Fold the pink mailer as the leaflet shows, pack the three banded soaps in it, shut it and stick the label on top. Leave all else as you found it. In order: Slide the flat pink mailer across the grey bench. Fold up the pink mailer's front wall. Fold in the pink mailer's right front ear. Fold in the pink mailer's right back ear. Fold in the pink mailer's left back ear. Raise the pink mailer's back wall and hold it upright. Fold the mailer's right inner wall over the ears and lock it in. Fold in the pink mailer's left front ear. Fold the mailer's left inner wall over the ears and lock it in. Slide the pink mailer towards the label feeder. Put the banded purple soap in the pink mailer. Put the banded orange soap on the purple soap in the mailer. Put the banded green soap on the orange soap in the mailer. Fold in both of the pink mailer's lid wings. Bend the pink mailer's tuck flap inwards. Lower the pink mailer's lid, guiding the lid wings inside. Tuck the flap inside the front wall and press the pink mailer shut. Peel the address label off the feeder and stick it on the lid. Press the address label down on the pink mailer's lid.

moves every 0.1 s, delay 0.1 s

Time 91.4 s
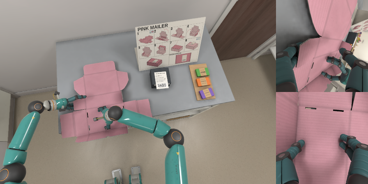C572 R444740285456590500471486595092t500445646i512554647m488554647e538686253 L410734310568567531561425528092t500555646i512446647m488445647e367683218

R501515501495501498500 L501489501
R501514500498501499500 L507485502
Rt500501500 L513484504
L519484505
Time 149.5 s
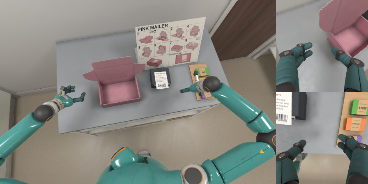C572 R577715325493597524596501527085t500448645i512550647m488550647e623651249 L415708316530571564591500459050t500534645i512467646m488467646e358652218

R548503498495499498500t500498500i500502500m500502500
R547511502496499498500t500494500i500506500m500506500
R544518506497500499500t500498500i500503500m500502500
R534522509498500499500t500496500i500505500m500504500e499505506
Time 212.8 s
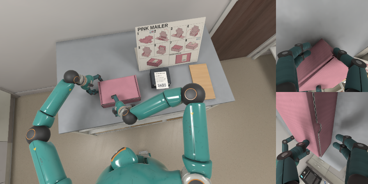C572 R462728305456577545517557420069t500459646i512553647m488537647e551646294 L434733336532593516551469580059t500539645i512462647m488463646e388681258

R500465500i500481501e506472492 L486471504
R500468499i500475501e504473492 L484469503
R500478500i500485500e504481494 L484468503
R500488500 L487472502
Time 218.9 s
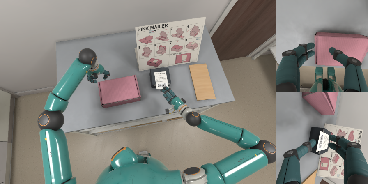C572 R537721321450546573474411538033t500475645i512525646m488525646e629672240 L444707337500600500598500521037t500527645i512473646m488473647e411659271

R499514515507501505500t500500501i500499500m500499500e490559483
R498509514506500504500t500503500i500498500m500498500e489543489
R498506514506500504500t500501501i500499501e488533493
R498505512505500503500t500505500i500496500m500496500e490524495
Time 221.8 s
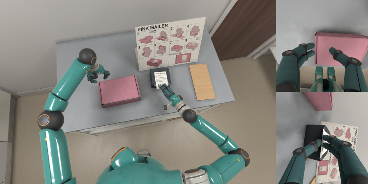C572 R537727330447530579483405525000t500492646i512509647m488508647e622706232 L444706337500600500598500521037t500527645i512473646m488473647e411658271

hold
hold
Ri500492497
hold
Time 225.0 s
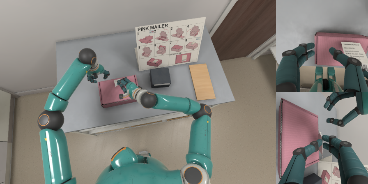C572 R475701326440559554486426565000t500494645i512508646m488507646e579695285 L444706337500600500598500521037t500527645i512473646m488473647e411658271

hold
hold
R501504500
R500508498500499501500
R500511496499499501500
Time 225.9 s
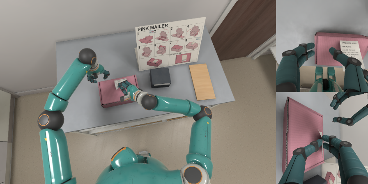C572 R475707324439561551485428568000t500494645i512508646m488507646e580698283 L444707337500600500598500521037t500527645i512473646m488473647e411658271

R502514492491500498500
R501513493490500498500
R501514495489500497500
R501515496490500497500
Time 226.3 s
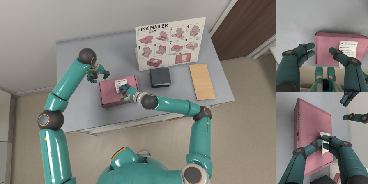C572 R476713320441568543483438577000t500494645i512508646m488507646e580699283 L444706337500600500598500521037t500527645i512473646m488473647e411658271

R501515497492500498500
R501512498495500499500
R501510499496500499500
R501507500t500507497i500494497m500493497
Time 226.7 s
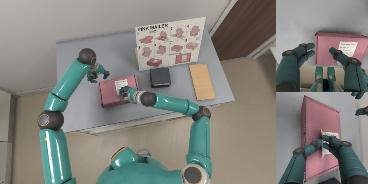C572 R476719318443575534482448583000t500494645i512508646m488508646e579699283 L444706337500600500598500521037t500527645i512473646m488473647e411658271

Rt500508496i500493497m500491496
hold
hold
L508503500500495500500
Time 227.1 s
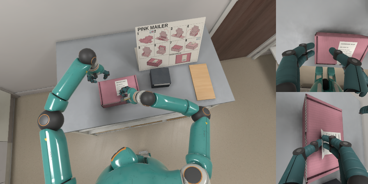C572 R476720318443576532481450584000t500494645i512507646m488508646e579699283 L444707337500600500598500521037t500527645i512473646m488473647e411658271

L517507501500489500500
L526511501500484500500
L533513501499480499500
L536514502499478499500
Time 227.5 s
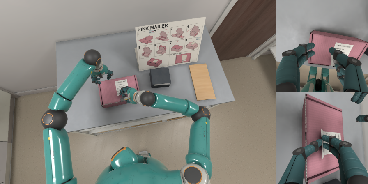C572 R476720318443576533481450584000t500494645i512507646m488508646e579699283 L451709337500600500594500535037t500527645i512473646m488473647e415660272

L536514502499479500500
L532514502500482500500
L528515502500486500500
L522516503500492500500
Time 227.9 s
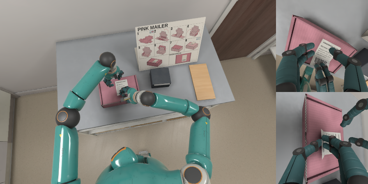C572 R476720318443576533481450584000t500494645i512507646m488508646e579699283 L464715337501600499580500560037t500527645i512473646m488473647e427663274

L516515504
L508514502
L503512501
L501510501
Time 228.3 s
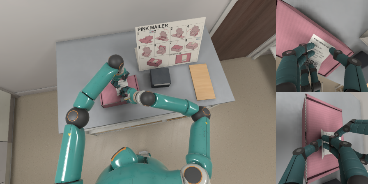C572 R476720318443576533481450584000t500494645i512507646m488508646e579699283 L473722338501600499574500568037t500527645i512473646m488473647e435666275

Rt500506497i500496498m500493497 L500507501
Rt500502499i500499499m500498499
R500501502t500499500i500501500m500501500 Lt500501501i500501501m500501500
R500500503t500498500i500502500m500502500e498503500 Li500502501
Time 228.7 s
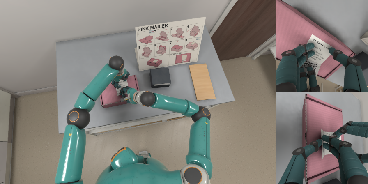C572 R476720318443576533481450584000t500494645i512507646m488508646e579699283 L473724338501600500574499568037t500527645i512472646m488473647e435667274

R500499504t500499500i500501500m500501500 Lt500502501
R499498504t500498500i500502500m500502500
R499497504t500496500i500504500m500504500
Rt500490500i500507500m500506500 Li500502501
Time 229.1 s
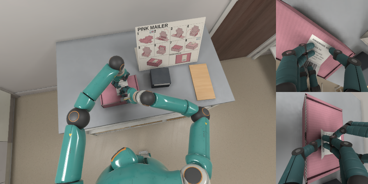C572 R476721318443576532481450584000t500492645i512508646m488510646e578700283 L473724338501600500574499568037t500527645i512473646m488474647e435667275

R500498500i500504500m500503500
R501498497t500490500i500505500m500504500 Li500503501
R501498494t500493500i500504501 Lt500503501
R501497492t500494500
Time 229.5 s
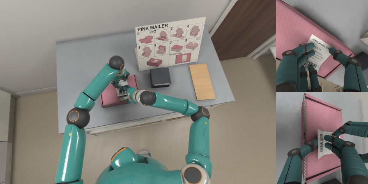C572 R476720318444576533481450584014t500483645i512514646m488515646e578700283 L474724338501600499574500568036t500527645i512472646m488474647e435667275

R502496491 L499507500
R502497491
R501497491t500498500 Lt500503501
R501497490
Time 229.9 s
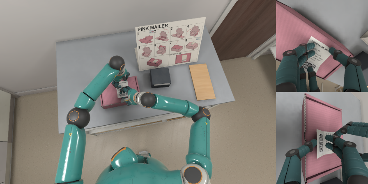C572 R477720316444576533482449584021t500479646i512517647m488517646e579700282 L474724338501600499574500568036t500527645i512474647m488474647e435667275

R501496490t500499500i500501500m500501501 Li500502501
R502498493t500502500m500501500
R501499495t500503500
R501500497t500503500 Li500500501
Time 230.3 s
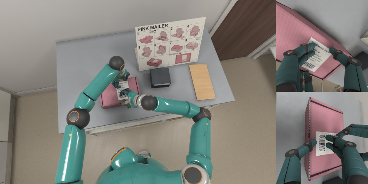C572 R477719312443576533481449584022t500478646i512517647m488517647e580700282 L474724338501600500574499568037t500528646i512475647m488474647e435667275

R501500498
Li500499501
Lt500501500
R500500501
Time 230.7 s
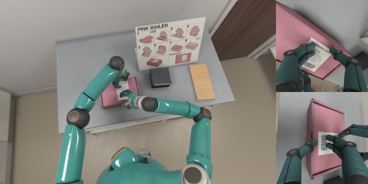C572 R478719311443576533481450584020t500481645i512517647m488517646e581700282 L474724338501600500574500568037t500528646i512475646m488474647e435667275

Li500498501
hold
hold
Li500497501
R499501502 Lt500501500
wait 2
Li500497502
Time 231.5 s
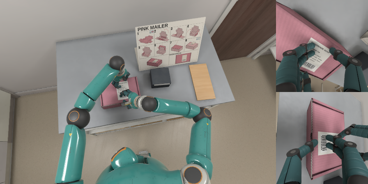C572 R478719311443576533481450584020t500481645i512518647m488517646e581700282 L474724338501600500574500568037t500528645i512474646m488474647e435667275

hold
R501499500 Li500496502
R505496499 Lt500500501m500499500
R511493499i500501500m500501500
R517490499501501500500
R524488500503501501500t500498500i500502500m500503500 L498505500i500496502
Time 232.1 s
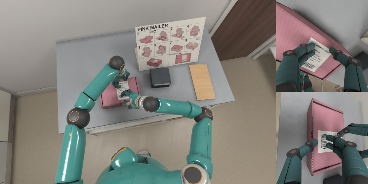C572 R480717310443576533481450584020t500481645i512518647m488518646e583699282 L474724338501600500574500568037t500528645i512474646m488473647e435667275

R532489504504500501500i500502500m500502500 L498502500i500496502
R537490507505500501500t500496500i500503500m500503500e536492481 L498499500i500495502
R539489508505500501500i500503500e538491477 L499495500
R539489508506500501500t500496500i500504500m500504500e538488475 L500494496500504499500
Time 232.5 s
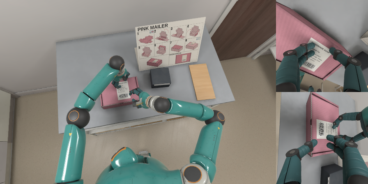C572 R494712312443573538483444581024t500479646i512520647m488520646e596695276 L474723338501600499574500568038t500528646i512473647m488473647e435666275

R539490508506501501500 L502496488500509500500i500502499
R534492506504501501500i500503500m500503500 L503499482500513501500
R527493505504500501500t500499500 L503498480501514500500
R517497504t500499500 L503499482500513500500t500500499i500502499
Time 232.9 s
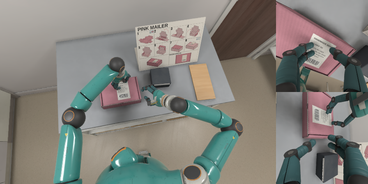C572 R510707315442568544485437576031t500475646i512523647m488524646e611689264 L474721334500600500581500558039t500528646i512472648m488473647e429666274

L502502486500510500500
L502506491500507500500
L501510496
R500500500 L500511499
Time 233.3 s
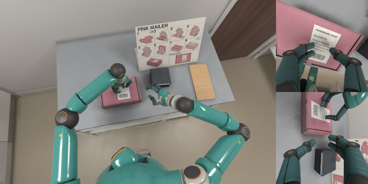C572 R515706316441567546485435575033t500474646i512524647m488524646e615687260 L475721328500600501589499546038t500528645i512473647m488473647e423667274

L500509500
L500506500
hold
L500504500499500500500
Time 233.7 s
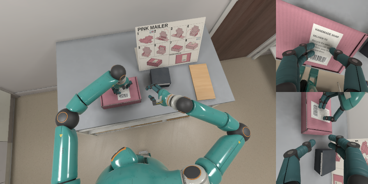C572 R515705315441567546485435575033t500474646i512524647m488524646e615687260 L475724327500600501590499544038t500528645i512473646m488473647e423668274

L501500500m500501500
L501497500t500496499i500502500m500503499
L500494500t500493499i500505499m500506499
L500493496500503500500t500500501i500500501m500499500
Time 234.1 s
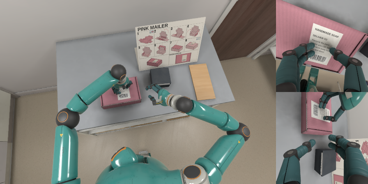C572 R515706316441567546485436575033t500474646i512524647m488524646e615687260 L475724327500600500590500544037t500528645i512474646m488474646e423668274

L502495489500509500500t500502501i500499501m500498501
L503497485500513500500i500497501
L503497483500514500500
L504499485500512500500
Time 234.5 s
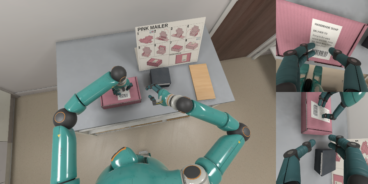C572 R515706316441567546485435575033t500474646i512524647m488524646e615687260 L476721323500600501594500533035t500527645i512474647m488474647e421667273

L503503489499509500500
L501507494499505500500
L500510498
L500510500
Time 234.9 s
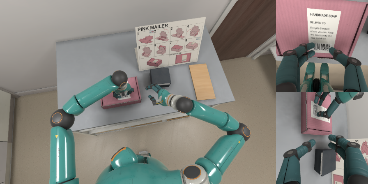C572 R515706316441567546485435575033t500474646i512524647m488524646e615687260 L477722318500600500598500520036t500527645i512473647m488474647e418667273

L500508500
L500505500
hold
R500501501 L501501500
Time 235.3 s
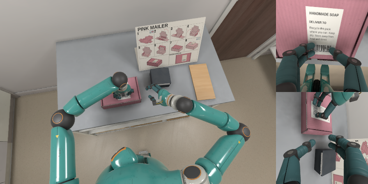C572 R515706316441567546485435575033t500474646i512524647m488524646e615687260 L477724318500600500598500519036t500527645i512474646m488474647e418668273

L501495500t500501500
L499486500500500499500
L495475502
L489472503
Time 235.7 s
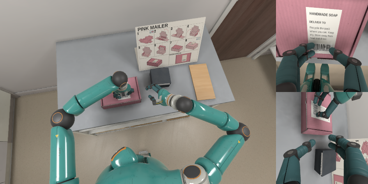C572 R515706316441567546485436575033t500474646i512525647m488524646e615687260 L477722318500600500598500519037t500528645i512473647m488474647e418667273

L481473506
L475475508
L473475510
L476477509
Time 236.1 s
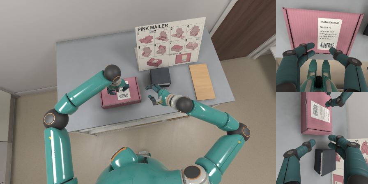C572 R515706316441567546485435575033t500474646i512525647m488524646e615687260 L469710320500600500598500520037t500528645i512473647m488474647e414661272

L481483506
L487490504
hold
hold
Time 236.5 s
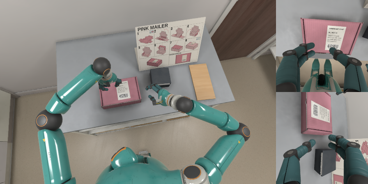C572 R515706316441567546485435575033t500474646i512525647m488524646e615687260 L461702323500600500598500520037t500528645i512473647m488474647e410656270

hold
hold
L500500500
R500500499
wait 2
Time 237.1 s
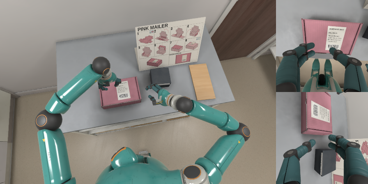C572 R515706316441567546485436575033t500474646i512525647m488524646e615687260 L461702324500600500598500520037t500528645i512473647m488474647e410656270

hold
hold
hold
hold
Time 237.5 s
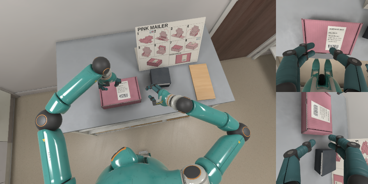C572 R515706315441567546485436575033t500474646i512524647m488524646e615687260 L461702324500600500598500520037t500528645i512473647m488474647e410656270

hold
hold
hold
hold
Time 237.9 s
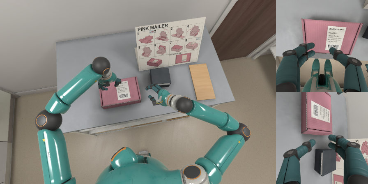C572 R515706315441567546485436575033t500474646i512525647m488524646e615687260 L461702324500600500598500520037t500528645i512473647m488474647e410656270

done
